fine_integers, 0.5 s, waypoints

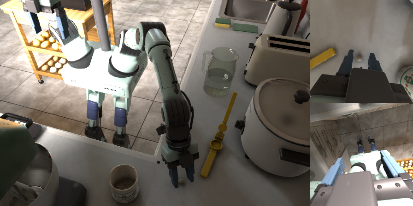R 295 37 1247, 0 0 -100, 0 -100 0, 94. L 509 545 965, 29 24 -93, 64 -77 0, 40. Camera 862 561 1610, -69 -21 -70, -30 95 2
29497,3723,124703,31399,10,7,9400,50887,54501,96503,-27900,-10095,-5378,3982

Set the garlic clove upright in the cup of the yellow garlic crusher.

29499,3725,124697,31397,10,4,9400,50560,54497,95289,-28128,-9612,-5435,3982
